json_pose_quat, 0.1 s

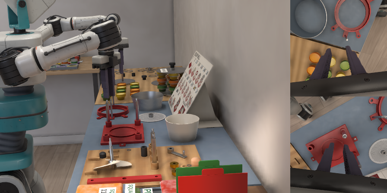R 388 35 162, 0 0 -100, 74 67 0, 26. L 490 409 178, 0 0 -100, -98 -21 0, 40. Base. Camera 150 -1562 571, 23 94 -26, 97 -25 -4
{"right": {"position": [0.388, 0.035, 0.162], "rotation": [0.000, 0.406, 0.914, 0.002], "gripper": 0.026}, "left": {"position": [0.490, 0.409, 0.178], "rotation": [0.000, -0.779, 0.627, -0.001], "gripper": 0.040}, "base": [0.000, 0.000, 0.000]}

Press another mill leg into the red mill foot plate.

{"right": {"position": [0.399, -0.021, 0.164], "rotation": [-0.003, 0.406, 0.914, 0.000], "gripper": 0.029}}
